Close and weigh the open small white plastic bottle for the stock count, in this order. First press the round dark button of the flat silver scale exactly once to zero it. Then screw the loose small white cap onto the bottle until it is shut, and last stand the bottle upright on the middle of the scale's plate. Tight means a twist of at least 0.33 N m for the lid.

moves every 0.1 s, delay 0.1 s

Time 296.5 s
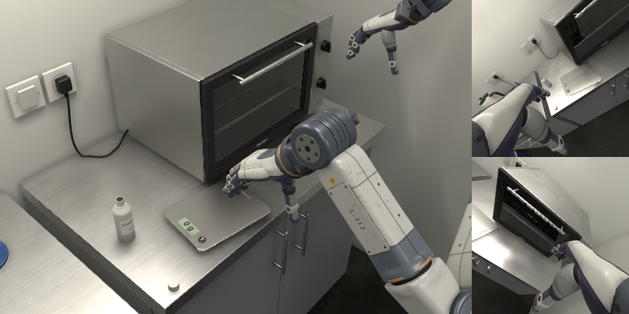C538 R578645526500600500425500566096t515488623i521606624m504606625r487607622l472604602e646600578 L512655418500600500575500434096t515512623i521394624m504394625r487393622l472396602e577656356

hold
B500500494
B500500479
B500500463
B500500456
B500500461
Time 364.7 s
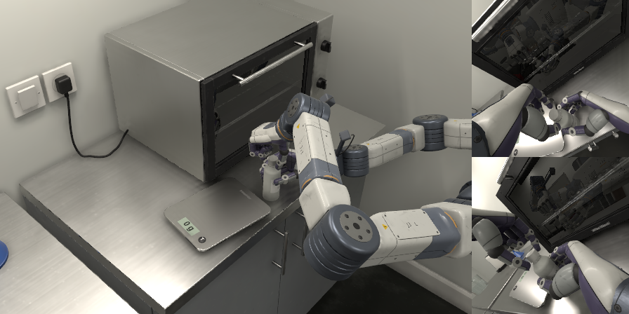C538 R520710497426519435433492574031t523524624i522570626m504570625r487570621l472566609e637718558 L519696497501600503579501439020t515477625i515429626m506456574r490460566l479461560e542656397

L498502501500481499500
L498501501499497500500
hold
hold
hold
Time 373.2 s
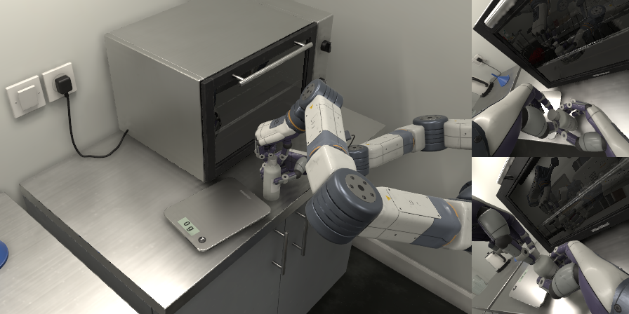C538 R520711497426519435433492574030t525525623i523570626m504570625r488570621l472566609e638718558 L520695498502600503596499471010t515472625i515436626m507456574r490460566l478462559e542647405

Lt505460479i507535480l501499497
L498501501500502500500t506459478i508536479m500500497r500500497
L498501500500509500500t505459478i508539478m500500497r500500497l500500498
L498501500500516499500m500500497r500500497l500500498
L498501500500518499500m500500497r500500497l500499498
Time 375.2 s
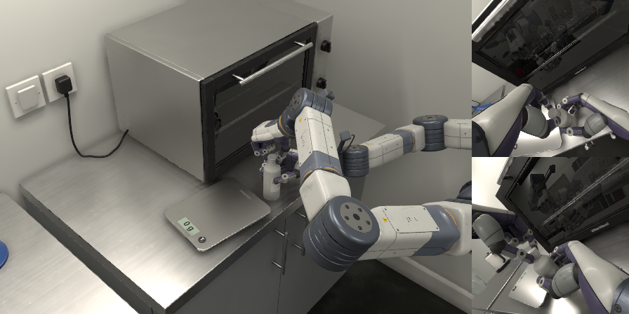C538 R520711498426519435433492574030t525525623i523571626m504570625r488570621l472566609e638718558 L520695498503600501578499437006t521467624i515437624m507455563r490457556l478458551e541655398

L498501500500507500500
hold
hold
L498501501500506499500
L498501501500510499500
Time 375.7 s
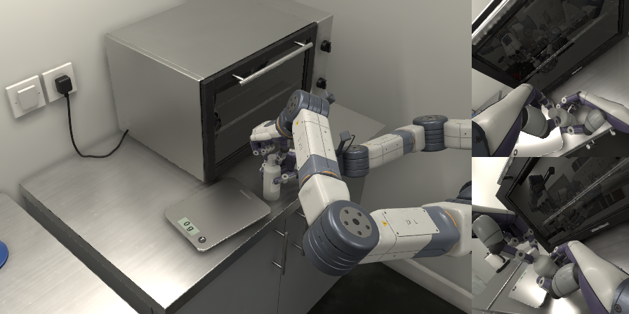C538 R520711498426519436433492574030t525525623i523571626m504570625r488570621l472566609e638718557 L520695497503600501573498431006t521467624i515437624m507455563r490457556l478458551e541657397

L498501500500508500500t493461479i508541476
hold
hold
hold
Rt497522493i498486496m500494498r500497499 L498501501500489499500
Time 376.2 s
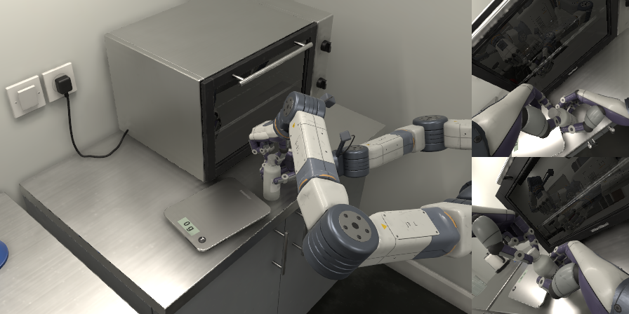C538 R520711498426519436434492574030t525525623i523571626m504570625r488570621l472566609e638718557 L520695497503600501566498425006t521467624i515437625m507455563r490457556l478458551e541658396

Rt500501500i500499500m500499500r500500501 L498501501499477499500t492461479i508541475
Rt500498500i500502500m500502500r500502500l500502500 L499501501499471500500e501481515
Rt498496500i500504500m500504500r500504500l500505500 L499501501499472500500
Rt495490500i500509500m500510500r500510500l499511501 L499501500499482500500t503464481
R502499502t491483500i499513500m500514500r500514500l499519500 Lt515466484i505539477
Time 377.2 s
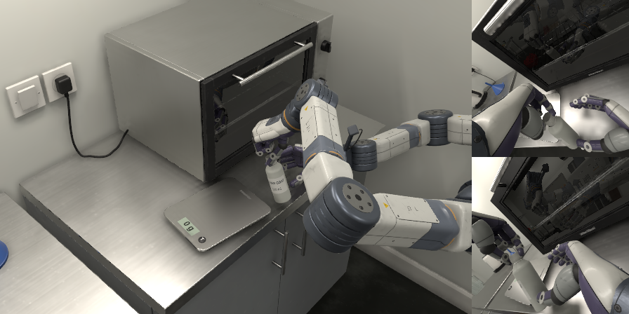C538 R528711505426520436434494574069t511501624i521586626m504586625r487586621l472588609e643718564 L519692498503600501592497460000t489456615i519453620m507455563r490457556l478458551e542649403

R517494514t504506501e516495515 L473480486t527483498i501511495m500499498r500499498l500499499
R508497507t505505500e510497509 L461490481499500501500t525500506i499499502m500499498l500499498
L457497479t518511509i496479513m499500498r500499498
R500500500 L458500479499500501500t503521509i495474512m499504512r500503510l501503507
Rt501500500 L462501481499500501500t503519507
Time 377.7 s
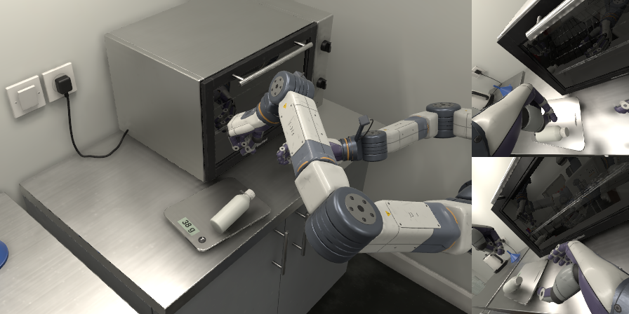C538 R534708510426520435433494574062t515509624i521586626m504586625r487586621l473588609e650716571 L503685489503600500591498460000t509447618i520462617m506453561r490456554l478458549e543651399

L477501489
L491501496500500501500r500501504
Lt504504502m500500501r500500502l500500502
Lt503502501r500500502
L500500500500500500500r500500501
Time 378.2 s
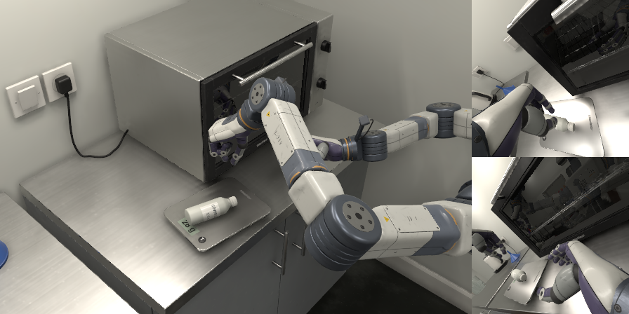C538 R534708510426520435433494574062t515508624i521586626m504586625r487586621l473588609e650716571 L495685485502600499591498459001t514465624i516442625m506457574r490460566l478461557e542654398

Ll501500502
hold
hold
hold
hold
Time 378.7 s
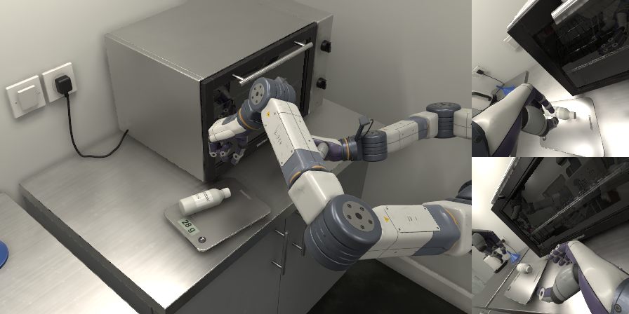C538 R534708510426520435433494574062t515508624i521586626m504586625r487586621l473588609e650716571 L495685485502600499591498459001t515465624i516441625m506457574r490460566l479461560e542654398

hold
hold
hold
hold
hold
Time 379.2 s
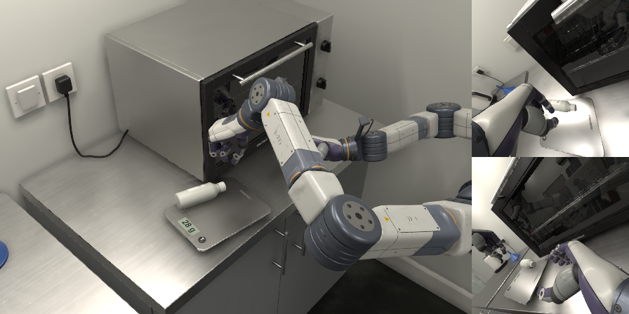C538 R534708510426520435433494574062t515508624i521586626m504586625r487586621l473588609e650716571 L495685485502600499591498459001t515465624i516441625m506457574r490460566l479461560e542654398

hold
hold
hold
hold
hold
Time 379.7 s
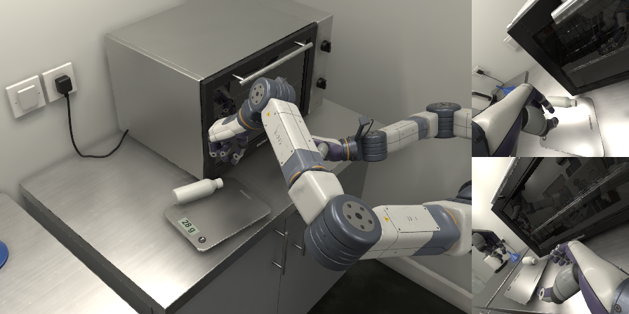C538 R534708510426520435433494574062t515508624i521586626m504586625r487586621l473588609e650716571 L495685485502600499591498459001t515465624i516441625m506457574r490460566l479461560e542654398

hold
hold
hold
hold
hold
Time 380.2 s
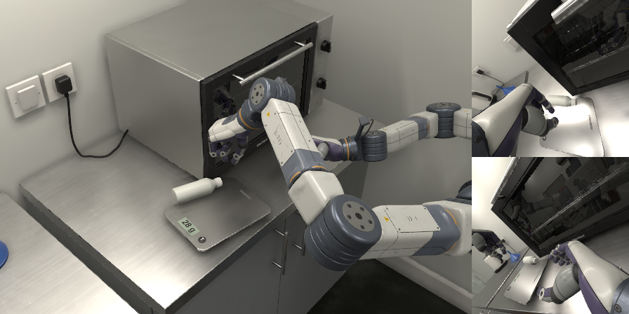C538 R534708510426520435433494574062t515508624i521586626m504586625r487586621l473588609e650716571 L495685485502600499591498459001t515465624i516442625m506457574r490460566l479461560e542654398

hold
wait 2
Lt500503501i500495501m500500502
Lt499514503i499482503m500499514r500501506l500501502
Lt499530502i500468502m498483537r499495532l502504516
Lt500539499i503465499m497452546r497471551l498486541
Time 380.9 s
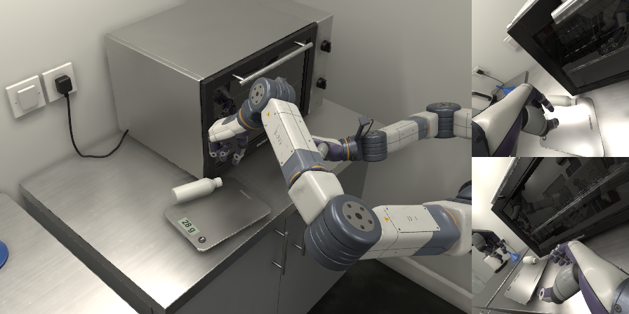C538 R534708510426520435433494574062t515508624i521586626m504586625r487586621l473588609e650716571 L495685485502600499591498459010t515470626i515434627m506457579r490460568l479461560e542654398

Lt501532496i505472496m499442532r497436543l493450544
Li505485497m500462511r499441520l492438523
Lm501480500r501471503l494456500
Lr501489498l499481494
Lr500495499l500491496
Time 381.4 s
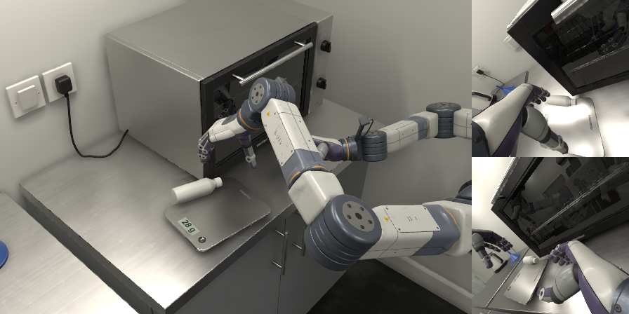C538 R534708510426520435433494574062t515508624i521586626m504586625r487586621l473588609e650716571 L495685485502600499591498459096t515511623i521395624m504398626r488398623l472405607e542654398

Lm500499500
hold
hold
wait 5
L494503498500505501500t500483501i500516501m500512500r500512500l501509504
L488506497501510502500
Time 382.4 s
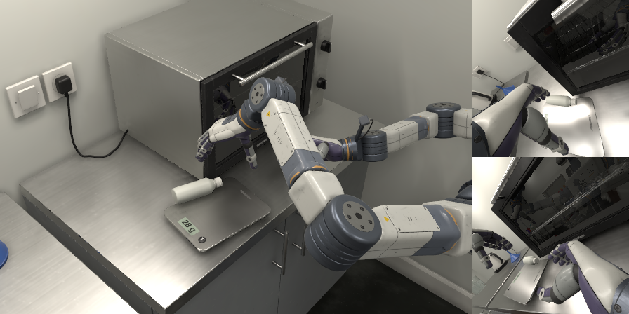C538 R534708510426520435433494574062t515508624i521586626m504586625r487586621l473588609e650716571 L494685485502600499591498459096t515511623i521395624m504394625r488394622l472396603e542654398

L482508495501514503500t500486500i500513500m500511499r500511500l500507503
L480509494501516504500i500505500m500512500r500511500l500509503
L480510495501516505500t500494500i500506500m500511500r500510500l500509503
L480511497501516505500t500486500i500507500m500502500
L482512501501517504500t500497500i500503500m500503500
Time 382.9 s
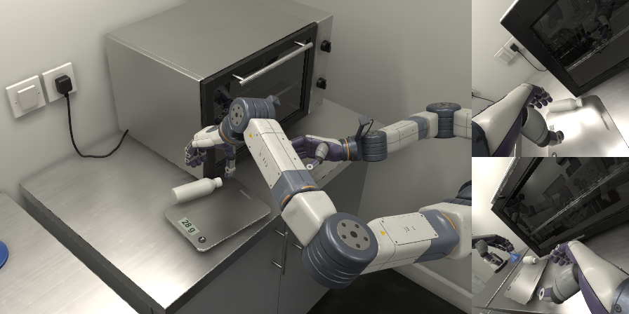C538 R534708510426520435433494574062t515508624i521586626m504586625r487586621l473588609e650716571 L485690483495600501577504436061t515491624i521415625m504415625r488414622l472412609e541661394

L484513506501517504500t500487499i500507500m500505500l500501500
L486515510502516505500t500504500i500499500m500503500
L487516512502516505500
L488516512501515504500
L489514511501514503500
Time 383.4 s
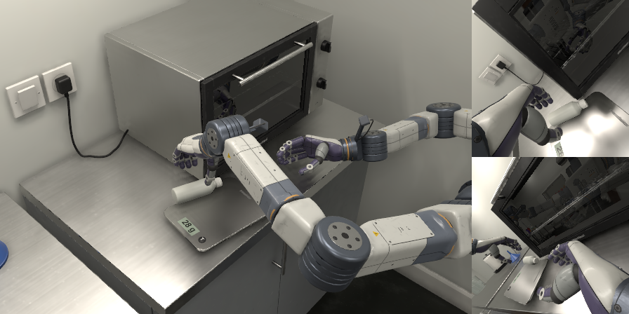C538 R534708510426520435433494574062t515508624i521586626m504586625r487586621l473588609e650716571 L477697487488599505554511417055t515488624i521417625m504417625r488416622l472414609e540664395

L492511509501511503500
L494508507501508502500
L497504504
L499502501500501501500
hold
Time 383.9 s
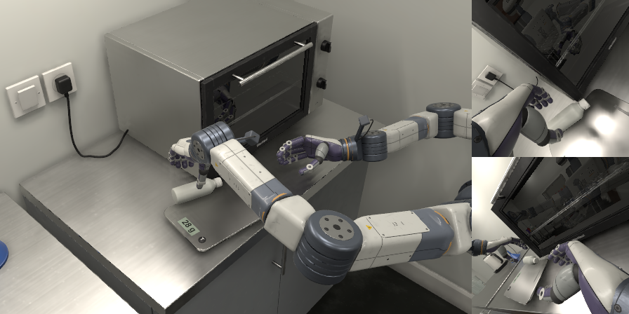C538 R534708510426520435433494574062t515508624i521586626m504586625r487586621l473588609e650716571 L473702490486599508541513410057t515489624i521417625m504417625r488416622l472414609e538665399

hold
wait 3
L501499500
L502499500
hold
hold
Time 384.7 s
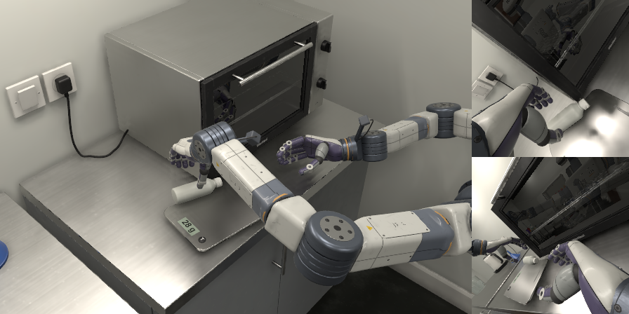C538 R534708510426520435433494574062t515508624i521586626m504586625r487586621l473588609e650716571 L474701490485599508541514410057t515489624i521417625m504417625r488416622l472414609e538665399

hold
L500510502500501499500
L501520504
L501528504
L500528504
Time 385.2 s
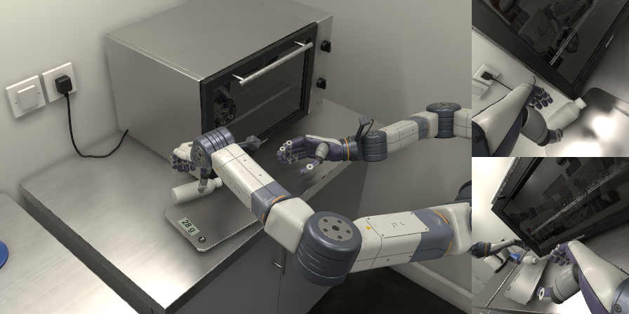C538 R534708510426520435433494574062t515508624i521586626m504586625r487586621l473588609e650716571 L474707491486599508540513409057t515489624i521417625m504417625r488416622l472414609e537665399

L499524503
L499517503
L500509502
hold
hold
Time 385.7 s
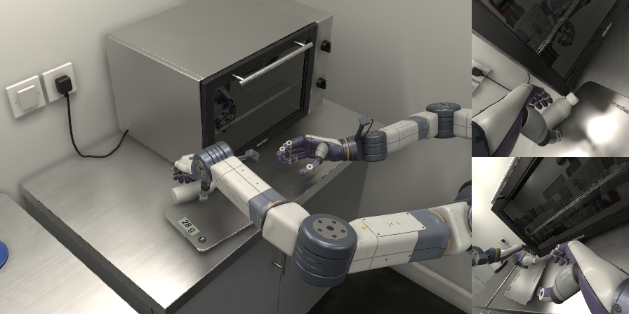C538 R534708510426520435433494574062t515508624i521586626m504586625r487586621l473588609e650716571 L474716493486599508540513409057t515489624i521417625m504417625r488416622l472414609e536667400

hold
L500500500
Lt500495500i500505500m500505500r500505500l500505500
hold
Lt500495500i500505500m500505500r500505500l500504500
Lt500496500i500505500m500505500r500505500l500505500
Lt500496500i500505500m500505500r500505500
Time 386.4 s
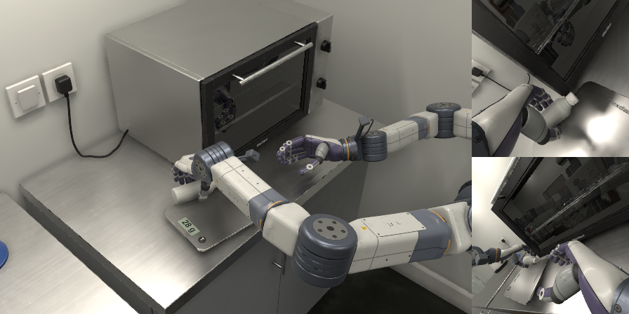C538 R534708510426520435433494574062t515508624i521586626m504586625r487586621l473588609e650716571 L474716493486599508540513409047t515484624i521422625m504423625r488421622l472420609e536667400

Lt500496500i500505500m500505500r500505500l500505500
Lt500496500i500504500m500505500r500506500l500505500
Lt500496500i500501500m500505500r500506500l500505500
Lt500497500i500501500m499500500r500505500l500505500
Lt500488498i500506499m500502499r500502499
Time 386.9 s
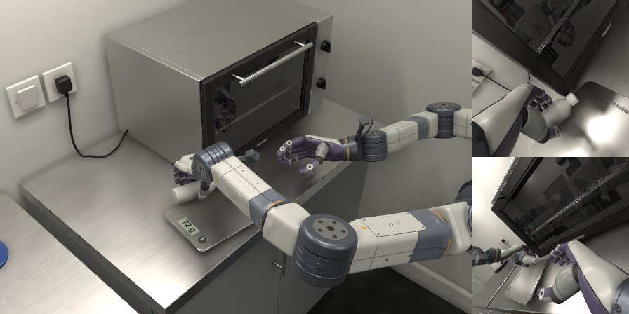C538 R534708510426520435433494574062t515508624i521586626m504586625r487586621l473588609e650716571 L474716493486599508540513409038t515481625i521427625m504429626r488430622l472428609e536667400

Lt501479495i500510498m500504498r500503499
Lt501477494i500511497m500505498
L500498499t501477494i500513497m500507498l500502500
L503485495
L506471490501500499500
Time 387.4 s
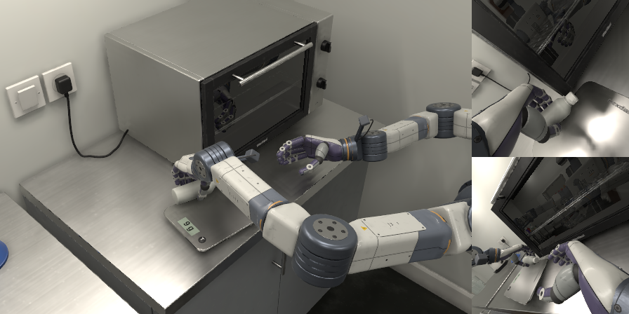C538 R534708510426520435433494574062t515508624i521586626m504586625r487586621l473588609e650716571 L474715492486599508540513409035t516479624i521428625m504429625r488430622l472432609e537667400

L508463486504498497500
L508466485507496494500
L505478487510495491500
L503491491512494489500
L502498494513493489500
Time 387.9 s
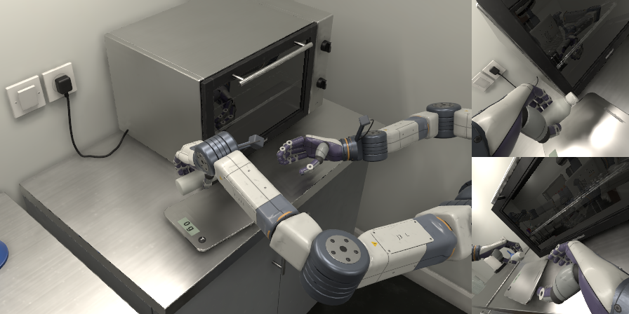C538 R534708510426520435433493574062t515508624i521586626m504586625r487586621l473588609e650716571 L478700486495598519547519414035t516479624i521428625m504429625r488430622l472432609e540669393

L503499495513493489500
L503499494513493489500
L503498493514493488500
L503499493514494488500
L504499494513494489500
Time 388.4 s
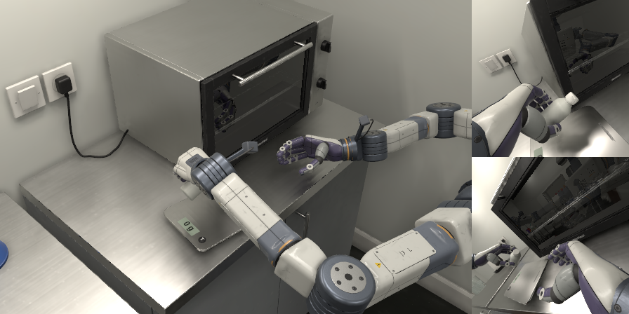C538 R534708510426520435433494574062t515508624i521586626m504586625r487586621l473588609e650716571 L480699484510590543562528427035t516479624i521428625m504429625r488430622l472432609e542678386

L504499494513493489500
L503499494513493489500
L503500494513493489500
L504501494513493489500
L504501494514493489500t499477494
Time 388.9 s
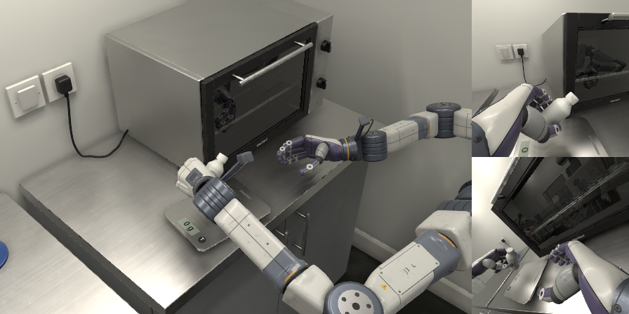C538 R534708510426520435433494574062t515508624i521586626m504586625r487586621l473588609e650716571 L482698482520574564576530442035t516479624i521428625m504429625r488430622l472432609e546687380

L504501495514494489500e510516490
L505503496513494488500e510515491
L506505498513493489500e511514490
L506506499513493489500e511515491
L506508499513493489500
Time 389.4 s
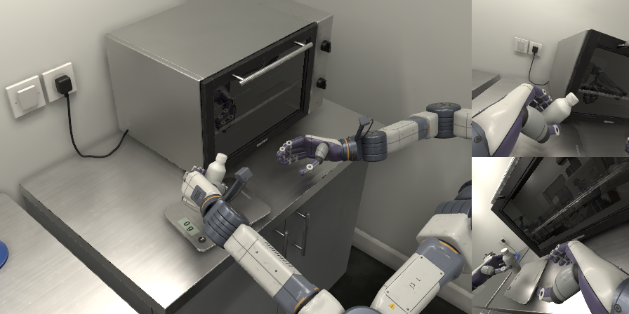C538 R534709510426520435433494574062t515508624i521586626m504586625r487586621l473588609e650716571 L485699481523551583588526459035t515479624i521428625m504429625r487430622l472432609e552696375

L506507499514493489500
L507507499514493489500
L507507499513494489500
L506508500513494489500
L506507500512494490500
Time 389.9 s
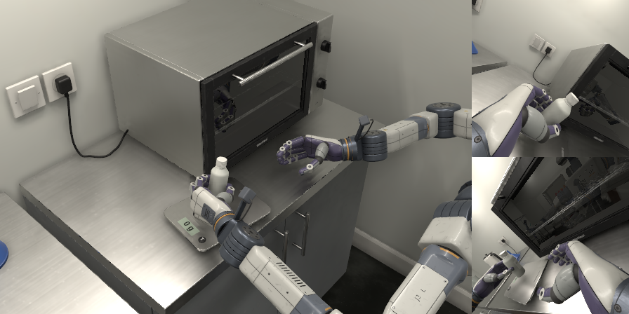C538 R534708510426520435433493574062t515508624i521586626m504586625r487586621l473588609e650716571 L488702481520525595596516476035t515479624i521428625m504429625r487430622l472432609e558705371

L505506500510495491500
L504504500507496493500
L503503500505497496500
L502502500503499498500
hold
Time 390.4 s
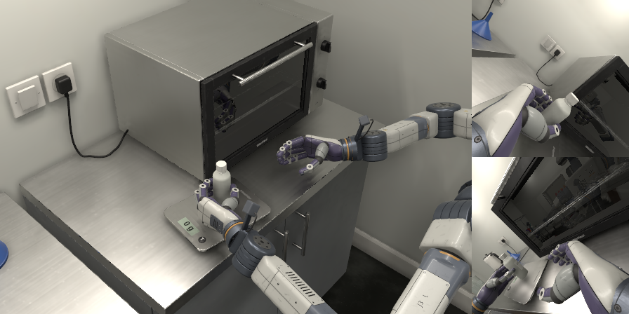C538 R534708510426520435433494574062t515508624i521586626m504586625r487586621l473588609e650716571 L490704481514509599599507485035t515479624i521428625m504429625r487430622l472432609e562710369

L500500500
Lt501477494i499513497r500504499
hold
hold
L500503501
